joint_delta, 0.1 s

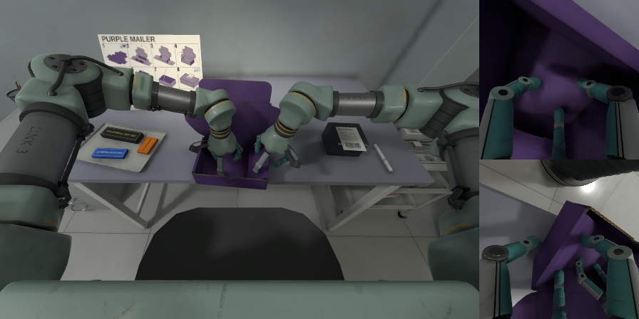R joints 89 35 -98 114 -116 81 151, 449 -82 813, 3 24 -97, 10 96 24, 75, tips 0 -45 146, 39 23 147, -40 23 146. L joints 96 18 -114 98 -110 79 109, 477 55 767, 0 -1 -100, 60 80 -1, 64, tips 0 40 146, 34 -20 146, -35 -20 147. Torso joints 263. Base. Head 0 53. Camera 97 0 1290, 60 0 -80, 0 -100 0

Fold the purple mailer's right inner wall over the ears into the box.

R520441466469486551509498t500500500i500497500m501498500 L493496494496493497507503t500500501i498497501m496498502 B500500500
